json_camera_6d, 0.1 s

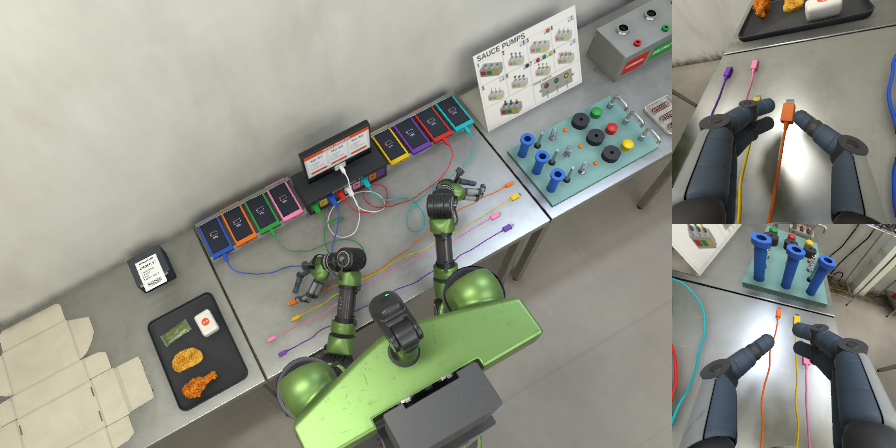R 462 -123 1925, 83 -14 54, 52 53 -67, 20, tips 0 -19 146, 12 18 146, -12 17 146. L -121 229 1916, -61 73 29, -43 -62 65, 20, tips 0 19 145, 12 -18 146, -12 -18 147. Base. Camera 2608, -10 -43 -90
{"right": {"position": [0.462, -0.123, 1.925], "rotation": [0.199, -0.836, -0.511, 0.524, 0.532, -0.665], "gripper": 0.020, "thumb": [0.000, -0.019, 0.146], "index": [0.012, 0.018, 0.146], "middle": [-0.012, 0.017, 0.146]}, "left": {"position": [-0.121, 0.229, 1.916], "rotation": [-0.660, -0.272, -0.700, -0.434, -0.622, 0.651], "gripper": 0.020, "thumb": [0.000, 0.019, 0.145], "index": [0.012, -0.018, 0.146], "middle": [-0.012, -0.018, 0.147]}, "base": [0.000, 0.000, 0.000]}

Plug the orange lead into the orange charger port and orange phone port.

{"right": {"position": [0.517, -0.137, 1.952], "rotation": [0.254, -0.810, -0.529, 0.441, 0.583, -0.682], "gripper": 0.019, "thumb": [0.000, -0.020, 0.146], "index": [0.012, 0.017, 0.146], "middle": [-0.012, 0.018, 0.146]}, "left": {"position": [-0.122, 0.229, 1.916], "rotation": [-0.660, -0.273, -0.700, -0.434, -0.622, 0.652], "gripper": 0.020, "thumb": [0.000, 0.019, 0.145], "index": [0.012, -0.018, 0.146], "middle": [-0.012, -0.018, 0.147]}, "base": [0.000, 0.000, 0.000]}
